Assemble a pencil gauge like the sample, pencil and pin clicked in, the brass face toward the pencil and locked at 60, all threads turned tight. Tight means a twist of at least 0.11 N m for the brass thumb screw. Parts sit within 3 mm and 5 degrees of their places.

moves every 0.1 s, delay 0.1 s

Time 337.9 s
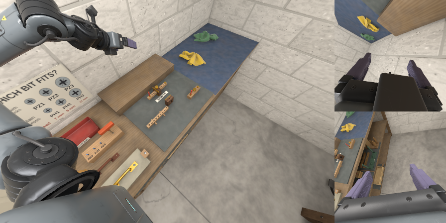C562 R606585201520568571590516459094e554563090 L447580379529562573404522519094e362548297 E541562

hold
B500499502
B502495507
B504491513
B506486520
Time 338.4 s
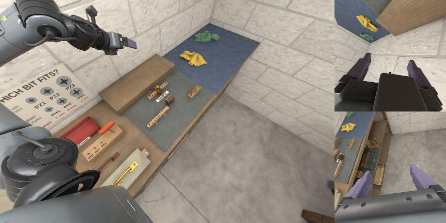C562 R606585201520568571590516459094e553563090 L447580379529562573405522519094e362548298 E541562

B507482526
B509477533
B511473539
B514469545
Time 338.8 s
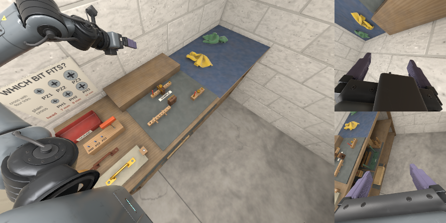C562 R606585201520568571590516459094e551563090 L447580379529562573405522519094e362548299 E541562

B515466550
B517463555
B518459559
B520456564
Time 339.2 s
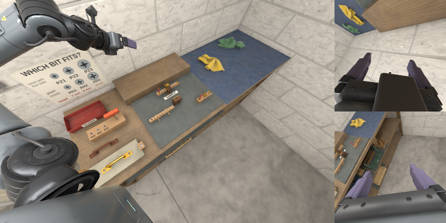C562 R606585201520568571590516459094e549563089 L447580379529562573405523519094e362548300 E541562

B521454568
B522452572
B523449575
B525447578
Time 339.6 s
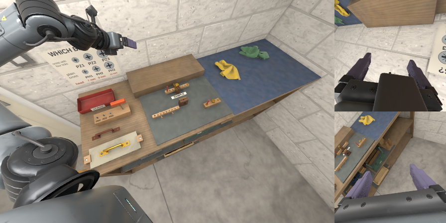C562 R606585201520568571590516460094e555563090 L447580379529562573405522519094e362548296 E541562

B526446579
B526446581
B526445582
B526444583
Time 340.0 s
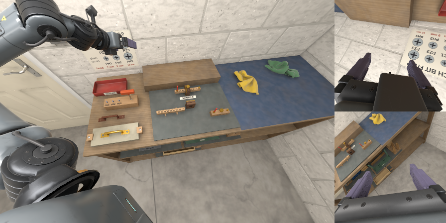C562 R606585201520568571590516460094e548563089 L447580379529562573405523519094e362548301 E541562

B526444583
B526445582
B526446580
B525447579
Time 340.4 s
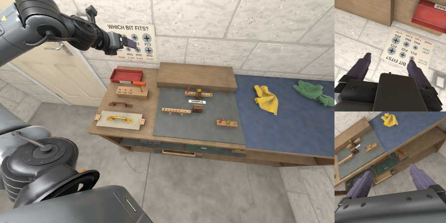C562 R606585201520568571590516460094e555563090 L447580379530562573405523519094e362548296 E541562

B525448577
B524450574
B522452571
B521455568
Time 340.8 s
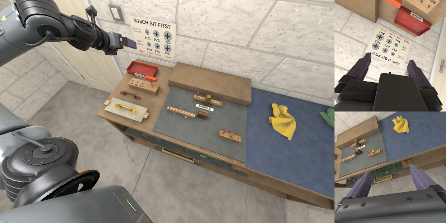C562 R606585201520568571590516460094e554563090 L447580379530562573405523519094e362548296 E541562

B519457564
B518460559
B516463554
B515467549
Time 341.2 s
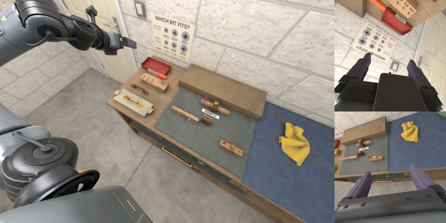C562 R606585201520568571590516460094e554563090 L447580379530562573405523519094e362548296 E541562

B513470543
B511474538
B509478532
B507483525
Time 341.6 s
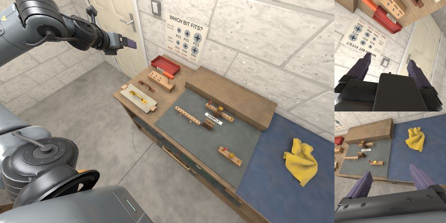C562 R606585201520568571590516460094e552563090 L447580379529562573405523519094e362548298 E541562

B505487519
B503491512
B501496506
hold
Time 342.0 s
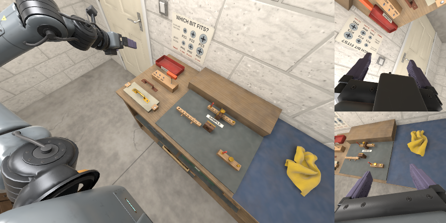C562 R606585201520568571590516459094e554563090 L447580379529562573405523519094e362548297 E541562

hold
hold
hold
E496500
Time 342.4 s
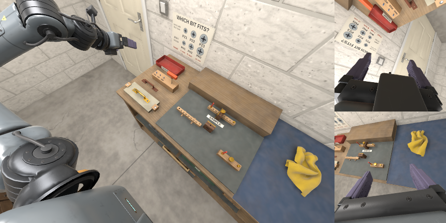C562 R606585201520568571590516459094e554563090 L447580379529562573404522519094e362548297 E541562

E477501
E446503
E412506
E388507
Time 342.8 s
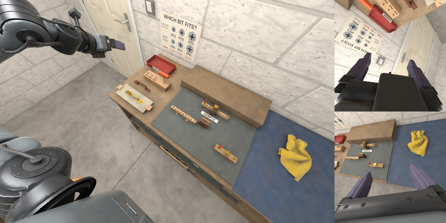C563 R610585229502568574597516483094e588563110 L412579363510562578403522495094e351548261 E526563

E381508
E392507
E419505
hold
